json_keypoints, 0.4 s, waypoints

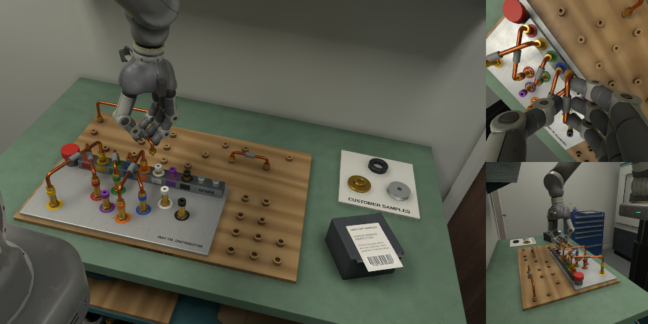R 581 35 167, -8 7 -99, 79 -61 -10, 8, tips 0 -17 175, 30 12 178, 0 15 177, -30 12 178. Base. Camera -120 -318 758, 75 13 -65, 26 -96 9
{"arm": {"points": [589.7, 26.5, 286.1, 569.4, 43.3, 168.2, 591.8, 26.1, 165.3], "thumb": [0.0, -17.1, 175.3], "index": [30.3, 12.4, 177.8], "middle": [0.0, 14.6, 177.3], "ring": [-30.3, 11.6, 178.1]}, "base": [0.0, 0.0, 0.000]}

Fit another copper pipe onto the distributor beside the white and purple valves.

{"arm": {"points": [562.7, -14.7, 266.6, 549.3, 3.1, 148.2, 561.3, -12.8, 146.2], "thumb": [0.0, -9.2, 172.3], "index": [30.3, 8.6, 176.6], "middle": [0.0, 11.1, 176.1], "ring": [-30.3, 6.1, 176.2]}}
